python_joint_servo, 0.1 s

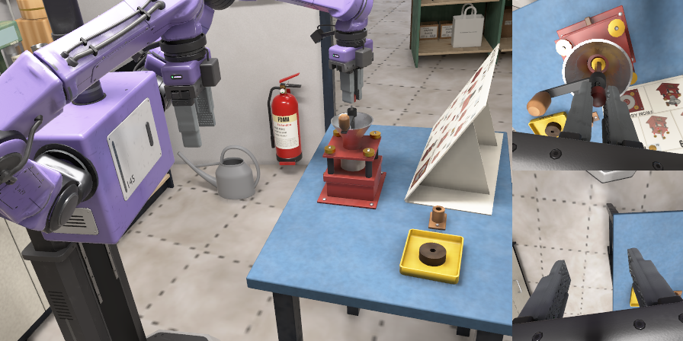R joints 154 45 71 110 95 128 -162, 340 -152 368, 0 0 -100, 0 100 0, 66. L joints 148 21 24 78 -2 -94 8, 561 252 256, 0 0 -100, 62 79 0, 17. Torso joints 670. Base. Camera 634 -855 710, -24 83 -50, 97 22 -11
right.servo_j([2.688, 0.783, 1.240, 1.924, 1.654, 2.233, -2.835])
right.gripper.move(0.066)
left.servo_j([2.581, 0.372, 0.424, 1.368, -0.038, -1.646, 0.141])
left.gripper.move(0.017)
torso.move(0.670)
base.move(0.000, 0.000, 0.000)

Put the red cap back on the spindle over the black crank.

left.servo_j([2.576, 0.375, 0.421, 1.380, -0.052, -1.624, 0.134])
left.gripper.move(0.000)
